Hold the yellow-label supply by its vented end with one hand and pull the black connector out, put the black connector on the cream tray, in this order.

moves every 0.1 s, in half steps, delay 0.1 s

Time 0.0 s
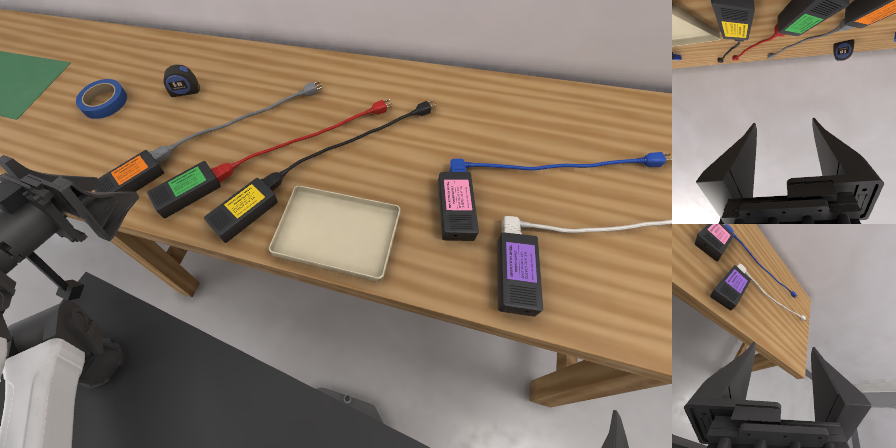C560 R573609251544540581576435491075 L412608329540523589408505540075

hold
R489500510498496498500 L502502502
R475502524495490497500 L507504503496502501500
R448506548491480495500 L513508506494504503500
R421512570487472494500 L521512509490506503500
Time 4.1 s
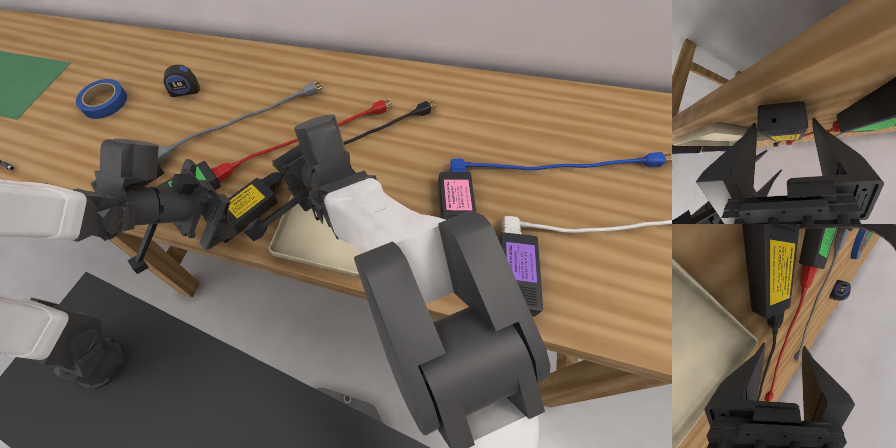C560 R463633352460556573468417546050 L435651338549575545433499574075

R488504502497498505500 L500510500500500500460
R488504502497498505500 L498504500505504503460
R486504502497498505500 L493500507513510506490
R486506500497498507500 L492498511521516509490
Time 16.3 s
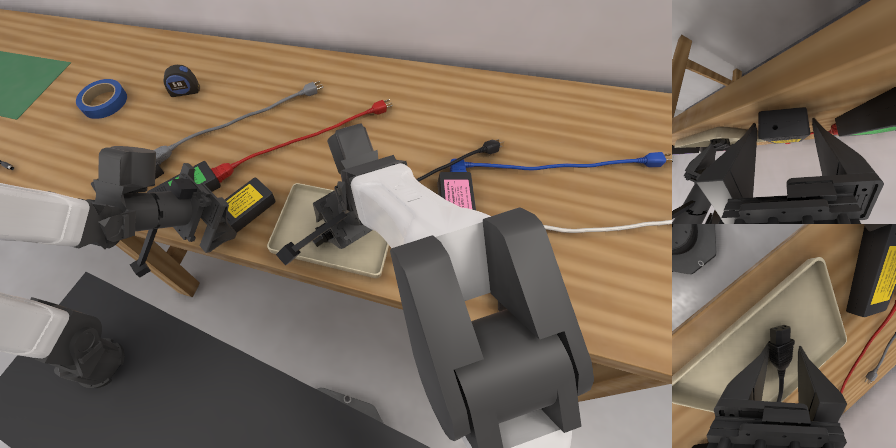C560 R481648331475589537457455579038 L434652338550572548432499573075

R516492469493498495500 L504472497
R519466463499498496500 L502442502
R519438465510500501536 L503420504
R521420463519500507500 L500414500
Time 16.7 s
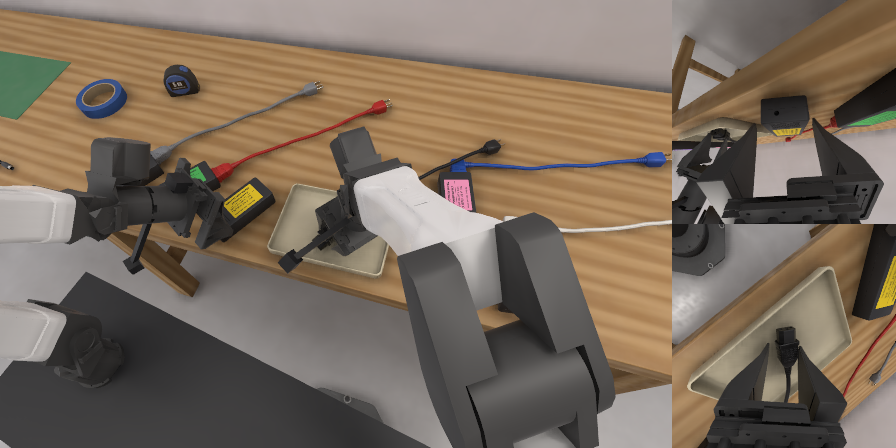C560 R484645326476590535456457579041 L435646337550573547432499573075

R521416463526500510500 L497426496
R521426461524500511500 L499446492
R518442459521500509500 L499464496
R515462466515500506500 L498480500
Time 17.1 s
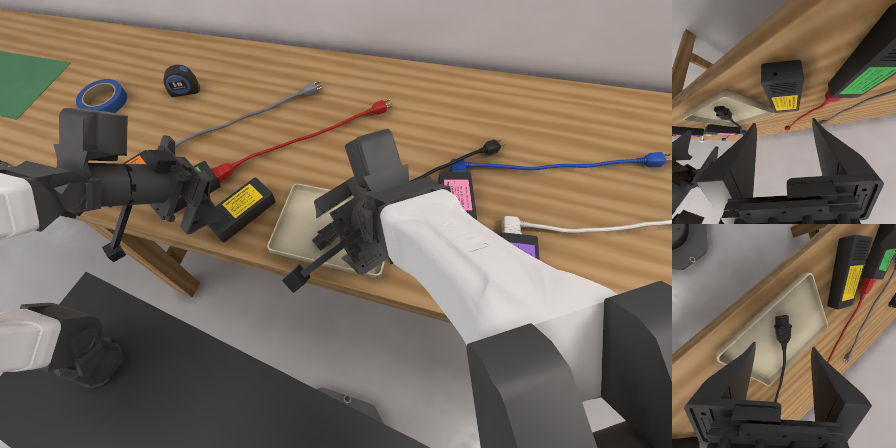C560 R487630319471582548459443572074 L434633337550573547432499573075

R510478474509500505500
hold
hold
hold
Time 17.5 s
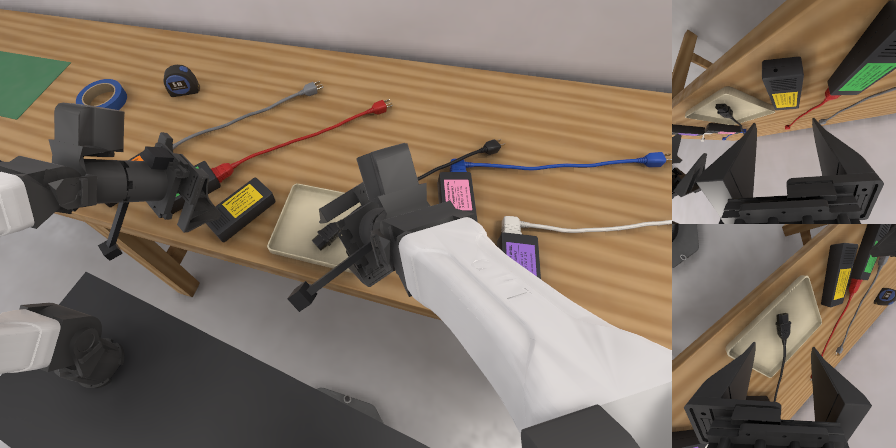C560 R489627314469579552461439569074 L434632337550573547432500573075

hold
hold
hold
hold
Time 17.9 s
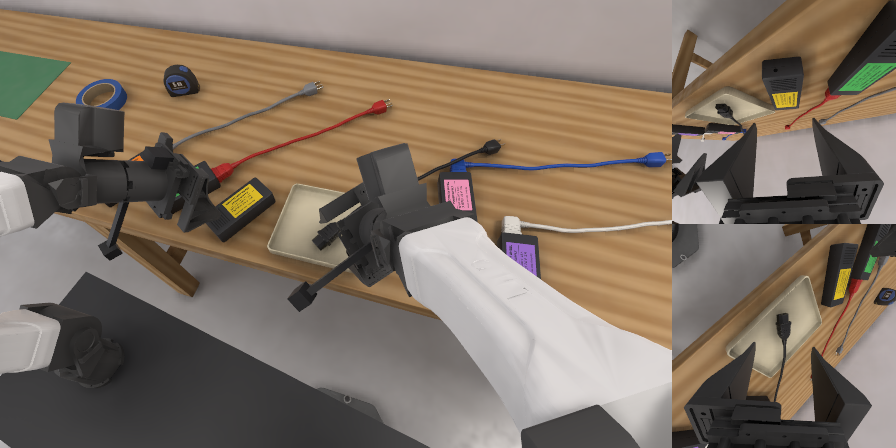C560 R489627314469579552461439569074 L434632337550573547432500573075

hold
hold
hold
hold
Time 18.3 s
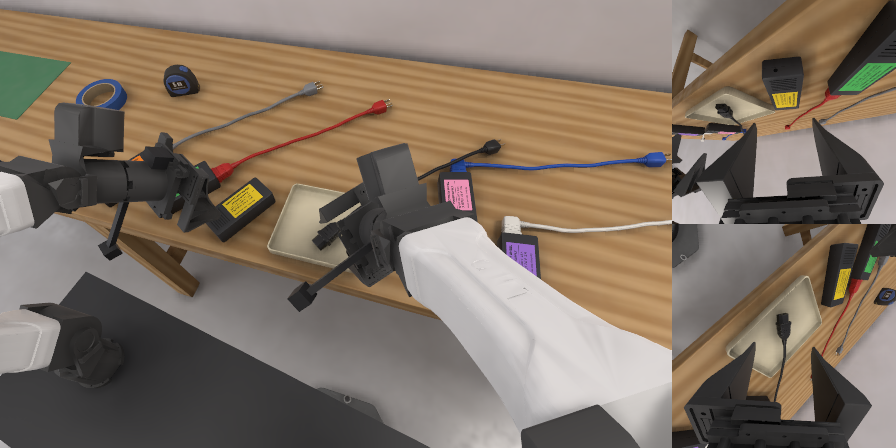C560 R489627314469579552461439569074 L434632337550573547432500573075

done
